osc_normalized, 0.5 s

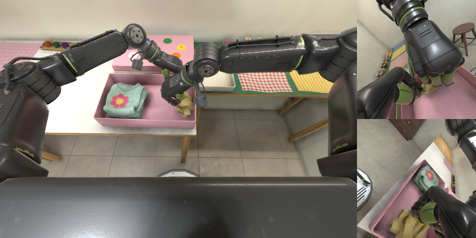R 400 11 108, 14 -11 -98, 2 99 -11, 0, tips 14 39 125, 20 51 126, 4 50 127, -13 47 122, -28 49 110. L 489 13 109, -7 -11 -99, 1 99 -11, 0, tips 14 -42 124, 23 -51 126, 4 -48 124, -13 -47 121, -27 -49 109. Base. Head 0 62. Camera 88 0 563, 47 0 -88, 0 -100 0

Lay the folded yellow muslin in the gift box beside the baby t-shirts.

[-0.002, 0.034, -0.013, -0.008, 0.006, 0.000, 1.00, 0.000, 0.000, 0.000, 0.000, 0.000, 0.000, 0.000, 0.000, 0.000, 0.000, 0.000, 0.000, 0.000, 0.000, 0.000, -0.001, 0.036, -0.009, -0.011, 0.000, 0.001, 1.00, 0.000, 0.000, 0.000, 0.000, 0.000, 0.000, 0.000, 0.000, 0.000, 0.000, 0.000, 0.000, 0.000, 0.000, 0.000, 0.000, 0.000, 0.000, 0.000, 0.000]
